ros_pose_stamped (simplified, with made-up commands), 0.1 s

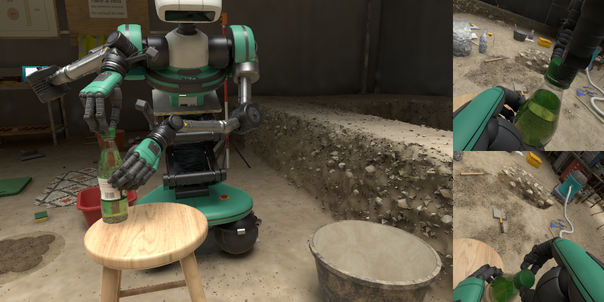R 596 -250 687, 2 2 -100, 83 -56 1, 22, tips 11 30 123, 25 66 125, 5 68 124, -10 43 56, -22 42 51. L 596 -252 565, 11 -81 -58, -99 -12 -2, 53, tips 15 -13 124, 20 -81 125, 4 -81 125, -12 -75 122, -27 -78 109. Camera 1375 -143 795, -95 22 -23, 23 97 -3
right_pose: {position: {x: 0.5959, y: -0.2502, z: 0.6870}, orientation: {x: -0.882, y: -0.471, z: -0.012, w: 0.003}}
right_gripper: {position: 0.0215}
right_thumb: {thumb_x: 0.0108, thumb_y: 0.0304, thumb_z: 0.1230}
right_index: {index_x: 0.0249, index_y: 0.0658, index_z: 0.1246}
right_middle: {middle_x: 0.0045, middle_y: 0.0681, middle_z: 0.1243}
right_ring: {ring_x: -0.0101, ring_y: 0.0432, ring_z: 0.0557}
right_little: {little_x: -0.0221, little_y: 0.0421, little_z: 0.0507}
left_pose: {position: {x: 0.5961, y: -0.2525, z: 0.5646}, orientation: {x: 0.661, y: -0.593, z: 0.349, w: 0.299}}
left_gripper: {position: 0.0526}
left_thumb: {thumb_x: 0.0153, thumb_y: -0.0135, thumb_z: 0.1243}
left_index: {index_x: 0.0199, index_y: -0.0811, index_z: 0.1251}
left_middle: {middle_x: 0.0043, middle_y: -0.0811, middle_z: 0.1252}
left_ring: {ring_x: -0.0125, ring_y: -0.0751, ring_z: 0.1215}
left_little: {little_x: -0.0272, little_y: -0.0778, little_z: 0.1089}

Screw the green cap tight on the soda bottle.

right_pose: {position: {x: 0.5961, y: -0.2503, z: 0.6853}, orientation: {x: -0.920, y: -0.392, z: -0.004, w: 0.006}}
right_gripper: {position: 0.0065}
right_thumb: {thumb_x: 0.0208, thumb_y: 0.0654, thumb_z: 0.1071}
right_index: {index_x: 0.0215, index_y: 0.0488, index_z: 0.1187}
right_middle: {middle_x: 0.0049, middle_y: 0.0492, middle_z: 0.1164}
right_ring: {ring_x: -0.0103, ring_y: 0.0434, ring_z: 0.0556}
right_little: {little_x: -0.0217, little_y: 0.0421, little_z: 0.0507}
left_pose: {position: {x: 0.5965, y: -0.2523, z: 0.5641}, orientation: {x: 0.662, y: -0.592, z: 0.349, w: 0.298}}
left_gripper: {position: 0.0379}
left_thumb: {thumb_x: 0.0166, thumb_y: -0.0486, thumb_z: 0.1153}
left_index: {index_x: 0.0193, index_y: -0.0605, index_z: 0.1213}
left_middle: {middle_x: 0.0042, middle_y: -0.0699, middle_z: 0.1231}
left_ring: {ring_x: -0.0121, ring_y: -0.0716, ring_z: 0.1208}
left_little: {little_x: -0.0272, little_y: -0.0776, little_z: 0.1089}
